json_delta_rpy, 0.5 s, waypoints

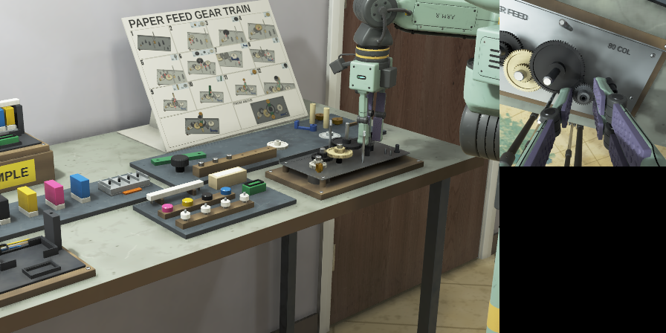R 542 -30 77, 0 1 -100, 29 -96 -1, 25. Base. Camera -505 1156 570, 72 -61 -34, -64 -77 1

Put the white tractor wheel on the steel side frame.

{"arm": {"position": {"x": 6.0, "y": 1.8, "z": 32.6}, "rotation": {"roll": 0.1, "pitch": 0.0, "yaw": -1.5}}}
